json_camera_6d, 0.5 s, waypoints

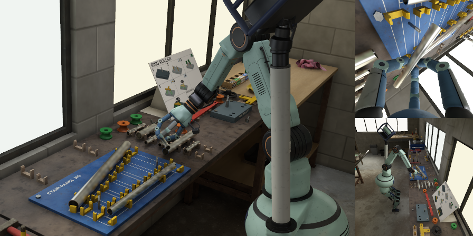R -64 72 1829, -71 70 4, -61 -59 -53, 17, tips 0 -21 146, 11 9 144, -11 9 144. Base. Camera 1707, 7 -92 -38
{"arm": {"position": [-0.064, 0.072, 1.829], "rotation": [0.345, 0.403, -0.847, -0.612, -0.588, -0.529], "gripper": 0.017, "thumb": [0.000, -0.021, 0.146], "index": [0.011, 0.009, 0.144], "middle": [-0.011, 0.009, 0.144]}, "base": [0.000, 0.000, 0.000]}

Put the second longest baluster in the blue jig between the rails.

{"arm": {"position": [-0.139, 0.112, 1.730], "rotation": [0.760, 0.304, -0.574, -0.528, -0.225, -0.819], "gripper": 0.003, "thumb": [0.000, -0.011, 0.142], "index": [0.007, 0.004, 0.142], "middle": [-0.008, 0.004, 0.141]}, "base": [0.000, 0.000, 0.000]}
